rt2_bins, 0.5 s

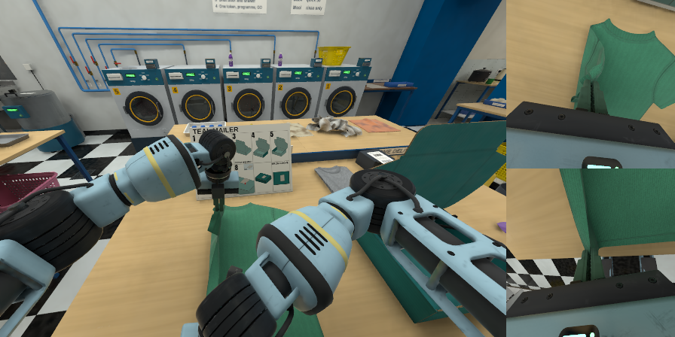R 255 59 70, -1 29 -96, -1 -96 -29, 4. L 569 41 123, -1 9 -100, -1 -100 -9, 3. Base. Head -8 35. Camera 196 -13 522, 81 -11 -57, -14 -99 0

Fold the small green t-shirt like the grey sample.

0 129 114 120 144 128 128 255 127 89 109 132 127 128 255 128 128 128 128 128
